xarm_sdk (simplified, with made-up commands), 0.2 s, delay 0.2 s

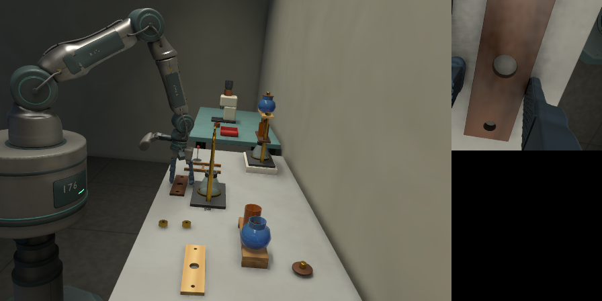R 350 371 17, -8 -3 -100, -95 -30 9, 65. Base. Camera 886 -836 557, -25 92 -29, 95 29 10
arm.set_servo_cartesian([349.6, 370.7, 17.0, 174.9, 0.0, -72.4])
arm.set_gripper_position(613)
base.move(0.0, 0.0, 0.0)

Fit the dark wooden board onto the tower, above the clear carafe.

arm.set_servo_cartesian([350.3, 371.3, 13.4, 174.9, 0.0, -72.4])
base.move(0.1, -0.1, 0.0)
